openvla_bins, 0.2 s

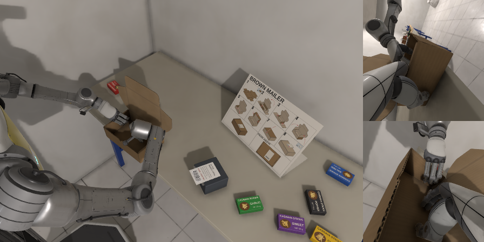R -215 86 1316, 13 57 81, -49 -67 55, 44, tips 15 28 132, 25 87 135, 7 88 135, -11 88 132. L -323 -3 1390, 47 31 83, -70 -44 56, 3, tips 19 -52 131, 24 -72 134, 7 -72 134, -11 -72 131. Base. Camera 1890, -1 -68 -73

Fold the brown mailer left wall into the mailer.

128 128 128 128 128 128 175 127 122 128 128 129 128 128 128 128 128 128 128 128 128 128 128 128 128 1 128 128 129 128 130 128 128 130 127 128 131 127 128 128 128
